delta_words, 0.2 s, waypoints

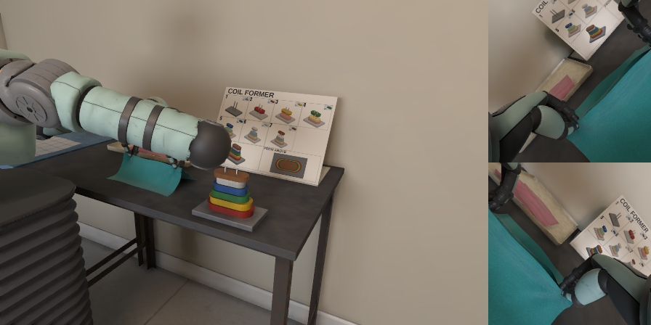R -196 340 904, 0 100 1, 47 -1 88, 0, tips 9 35 102, 18 38 104, 4 47 103. L -361 340 991, 0 100 0, -47 0 -88, 0, tips 14 -39 102, 20 -49 105, 4 -50 103. Base. Camera 407, 1 34 94, 100 -3 0

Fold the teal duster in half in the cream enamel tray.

R up 1t506517493i497486492m500497499 L up 1 near 1t502483491i497515494m500503499 B500500500
